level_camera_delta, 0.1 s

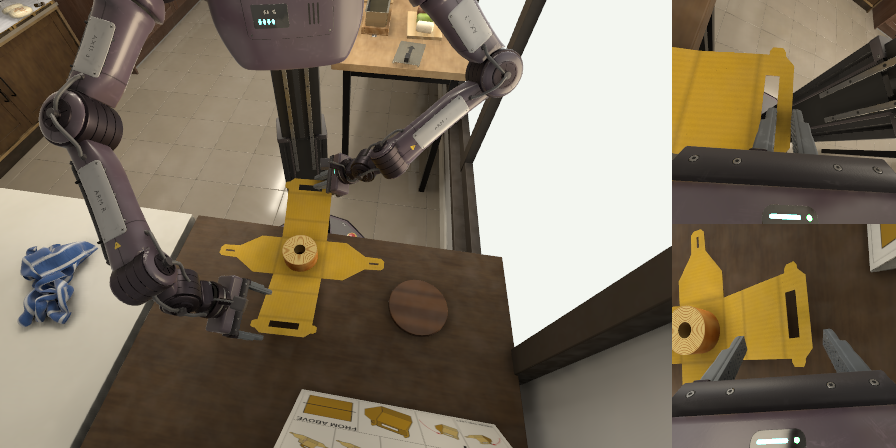R -173 730 271, 52 85 12, -12 21 -97, 90. L -57 752 691, -63 69 36, 10 -39 92, 17. Base. Camera 833, 0 82 58, 100 1 0

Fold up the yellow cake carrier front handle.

R500500500 L498479488515500499492 B500500500
